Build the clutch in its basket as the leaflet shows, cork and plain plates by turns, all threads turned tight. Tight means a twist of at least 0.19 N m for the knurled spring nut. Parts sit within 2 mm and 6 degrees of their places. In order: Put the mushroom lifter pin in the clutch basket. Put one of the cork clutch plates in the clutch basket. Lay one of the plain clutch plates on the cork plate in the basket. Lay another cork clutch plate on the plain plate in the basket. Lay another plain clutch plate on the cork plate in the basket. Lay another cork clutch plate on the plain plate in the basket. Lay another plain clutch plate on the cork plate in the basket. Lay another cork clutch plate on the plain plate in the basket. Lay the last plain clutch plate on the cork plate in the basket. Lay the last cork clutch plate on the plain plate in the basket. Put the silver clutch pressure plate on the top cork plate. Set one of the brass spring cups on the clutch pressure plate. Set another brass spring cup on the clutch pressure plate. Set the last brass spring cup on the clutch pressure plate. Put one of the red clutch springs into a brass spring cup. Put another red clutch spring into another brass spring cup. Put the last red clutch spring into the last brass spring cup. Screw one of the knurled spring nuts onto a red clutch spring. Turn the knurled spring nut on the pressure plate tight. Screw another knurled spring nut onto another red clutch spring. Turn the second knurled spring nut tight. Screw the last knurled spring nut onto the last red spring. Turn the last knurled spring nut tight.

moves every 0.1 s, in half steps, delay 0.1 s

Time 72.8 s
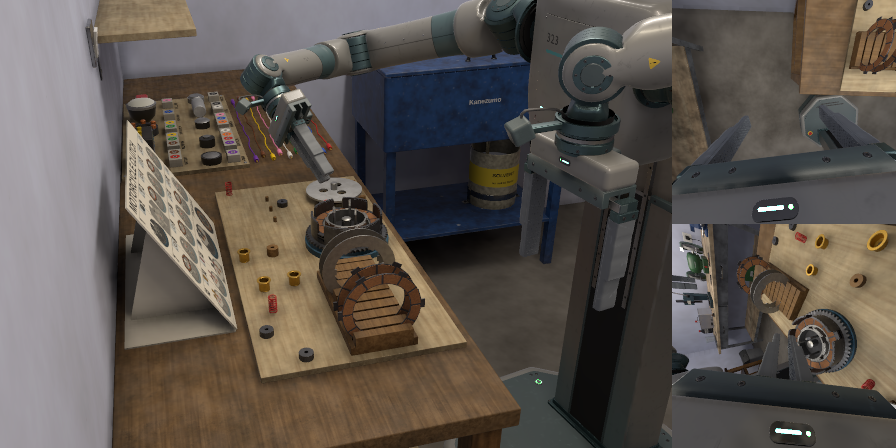C528 R499647580547565440469575558016e517610689 L573621443500600500460500592128e652532420

R518484434540518521500
R518484434542518523500
R519482435542518523500
R518482436540516524500
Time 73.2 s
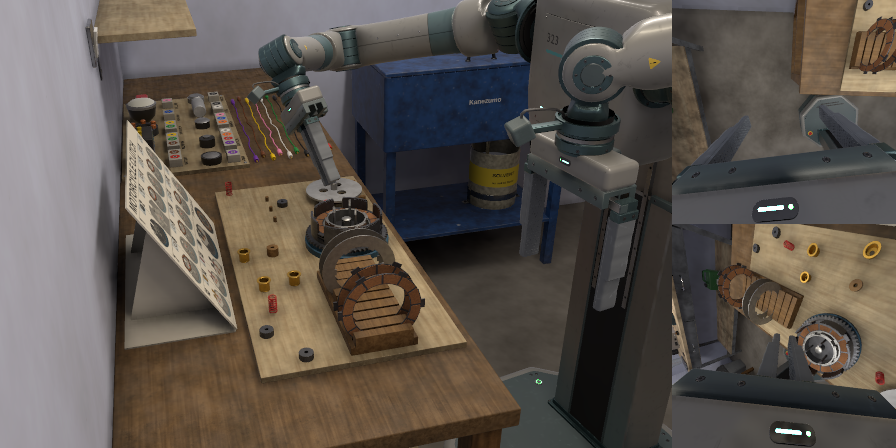C528 R502644569532583454467555576016e508606678 L573621443500600500460500592128e652532420

R518480436540516524500
R518480436540516524500
R518480436542516523500
R518480436542516523500
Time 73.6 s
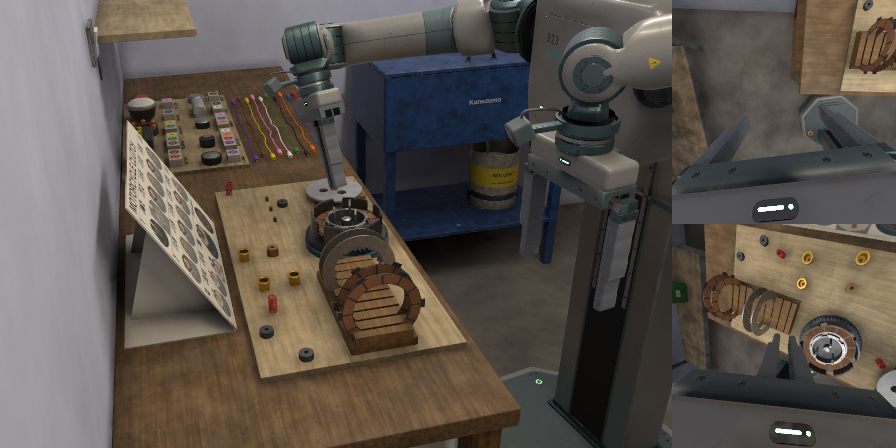C528 R504642558517595473468532589016e498600659 L573622443500600500460500592128e652532420

R521486431542516523500
R523496424539516522500e468452330
R528516418534514519500e478444343
R528534418524510514500e490462364
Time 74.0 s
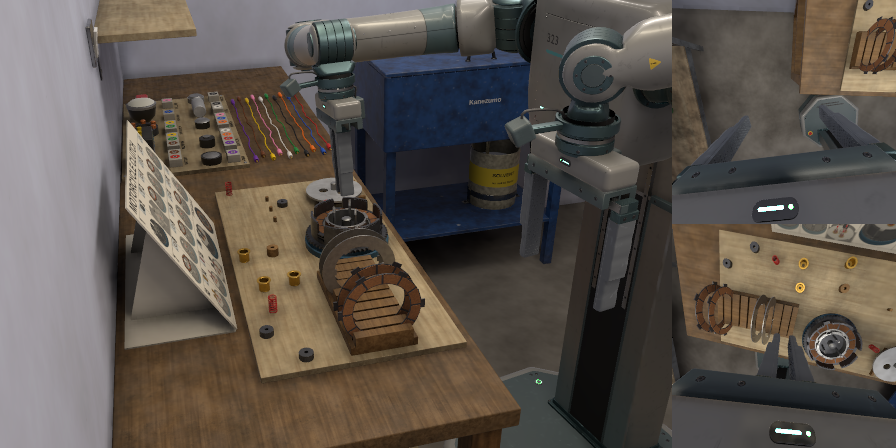C528 R508641546504600494474507596016e491592632 L573622442500600500460500592128e652532420

R524540434515506509500
R515536455
R508522478
hold
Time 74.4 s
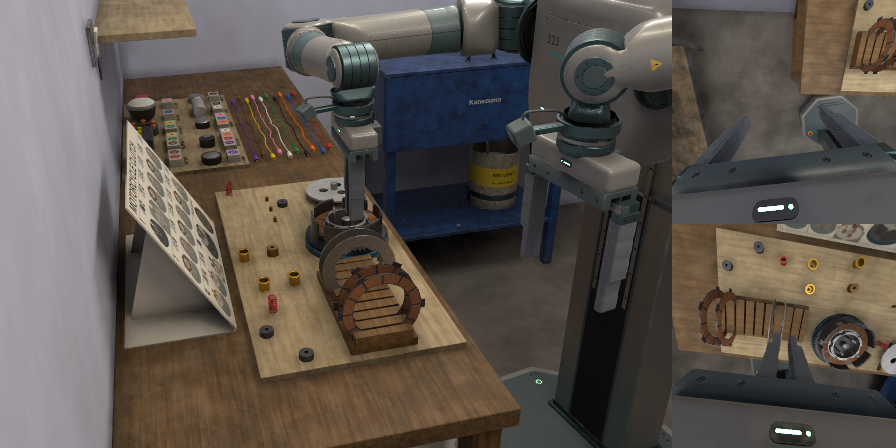C528 R511647536500600501477499597016e491590618 L573622442500600500460500592128e652532420

hold
hold
hold
hold
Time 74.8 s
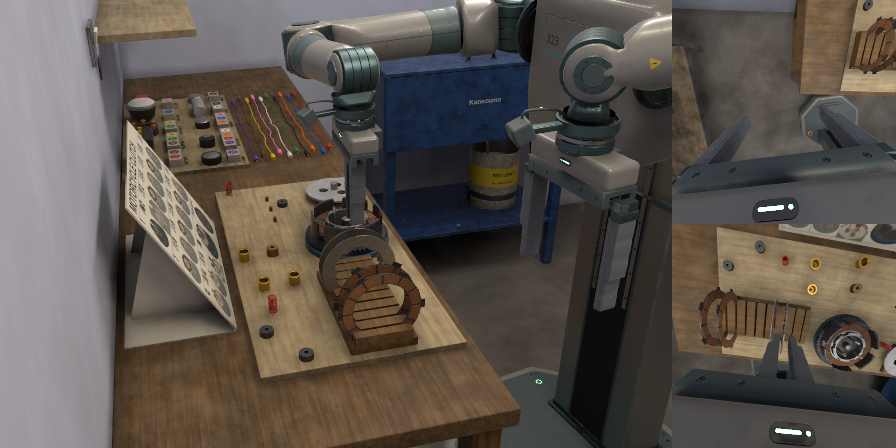C528 R511647536500600500477500597016e491590618 L573622442500600500460500592128e652532420

hold
R501498504
hold
hold
R501500504
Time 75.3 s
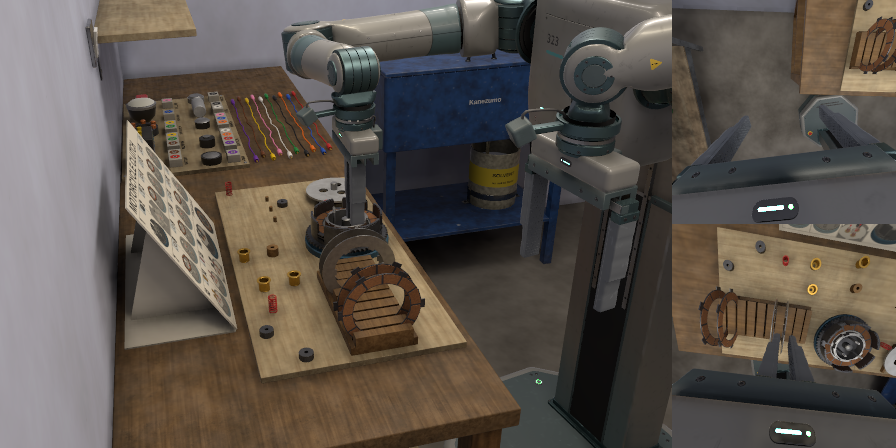C528 R511647536500600500477500597016e491590618 L573622442500600500460500592128e652532420

hold
hold
R501506502
R501514502
R501526502
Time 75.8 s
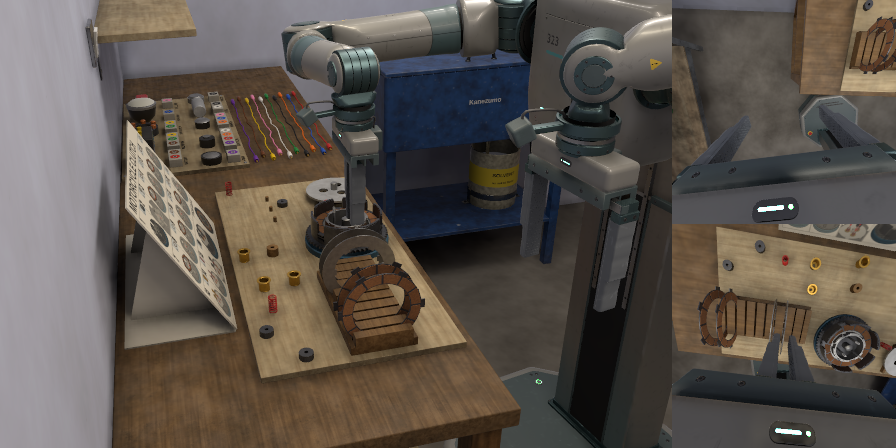C528 R511648536500600500477500597016e491591618 L573622442500600500460500592128e652532420

R501532504
R501534504
R501528504
R501518502
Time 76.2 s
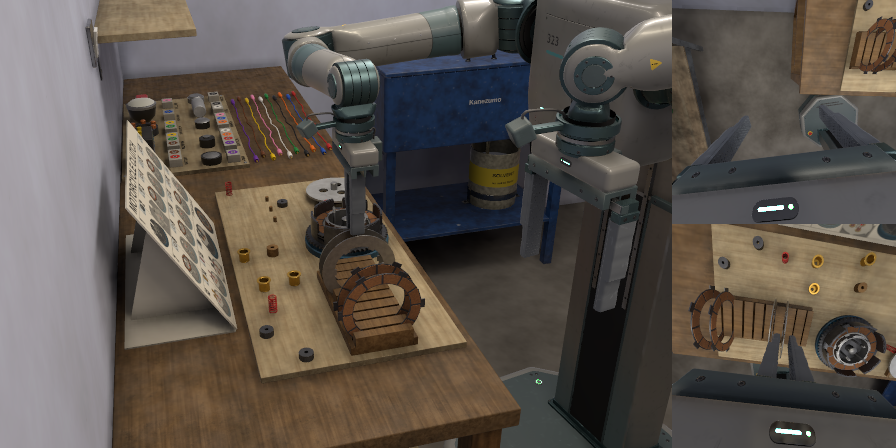C528 R511654536500600500477500597016e492594619 L573622442500600500460500592128e652532420

hold
R501502502
hold
R501498504498500501484
hold
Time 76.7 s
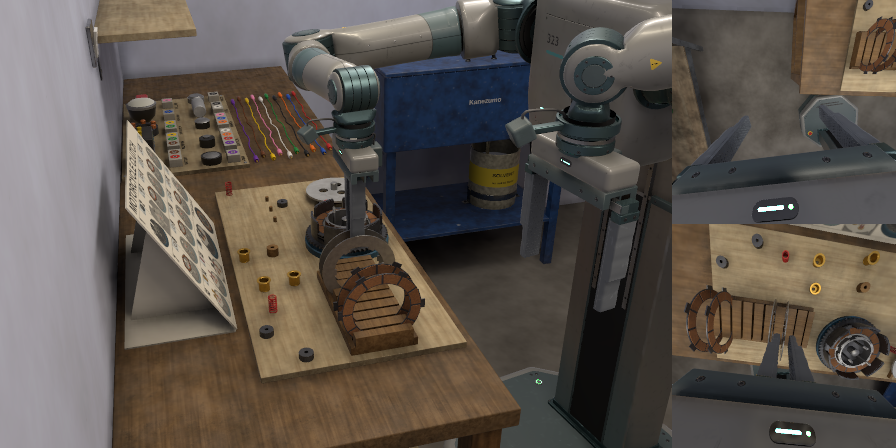C528 R511655536500600500477500597016e492595619 L573622442500600500460500592128e652532420

hold
hold
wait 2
R501486502
R501470502
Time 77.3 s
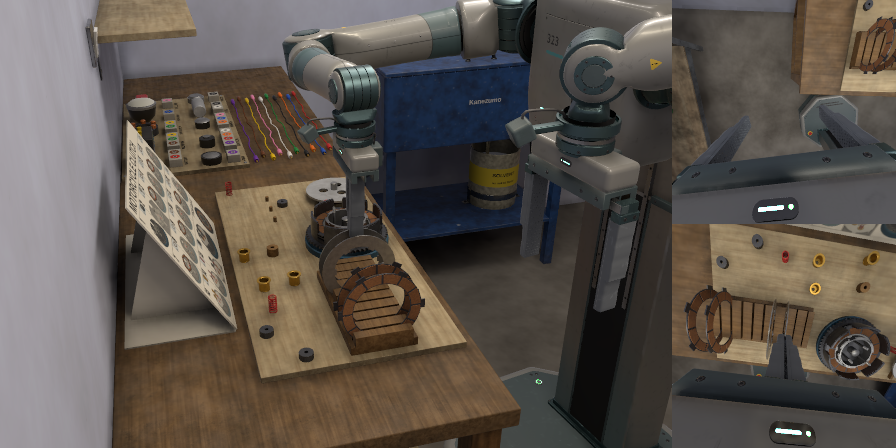C528 R511655536500600500477500597001e492595619 L573622442500600500460500592128e652532420

R501446502
R499428506499498498500
R494414515489496493500
R487412526480492488500
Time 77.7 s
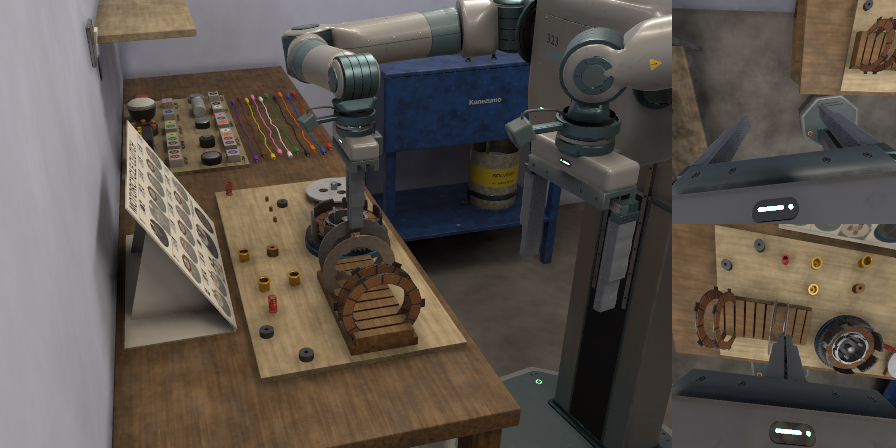C528 R511647536500600499476501597001e491590620 L573622442500600500460500592128e652532420

R481410536468488482500
R478412543462486479500
R478422552460484479500
R480440560460484479500
